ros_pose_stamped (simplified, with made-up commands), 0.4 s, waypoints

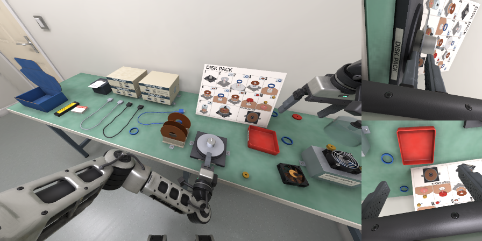R 417 -396 276, 28 -4 -96, 18 98 1, 110. L 379 -123 43, 94 -32 -9, 8 -3 100, 11. Base. Head 0 46. Camera 121 0 536, 70 0 -72, 0 -100 0
right_pose: {position: {x: 0.4167, y: -0.3960, z: 0.2756}, orientation: {x: 0.089, y: 0.986, z: -0.006, w: 0.144}}
right_gripper: {position: 0.1100}
left_pose: {position: {x: 0.3788, y: -0.1229, z: 0.0433}, orientation: {x: 0.598, y: 0.431, z: 0.394, w: 0.549}}
left_gripper: {position: 0.0112}
base: {forward: 0.0000, left: 0.0000, turn_left: 0.000}
head: {pan: 0.000, tilt: 0.798}

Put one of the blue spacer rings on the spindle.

right_pose: {position: {x: 0.4732, y: -0.5193, z: 0.1919}, orientation: {x: 0.319, y: 0.938, z: -0.038, w: 0.128}}
right_gripper: {position: 0.0724}
left_pose: {position: {x: 0.3615, y: -0.1110, z: 0.1459}, orientation: {x: 0.616, y: 0.466, z: 0.361, w: 0.523}}
left_gripper: {position: 0.0064}
base: {forward: -0.0001, left: 0.0000, turn_left: 0.000}
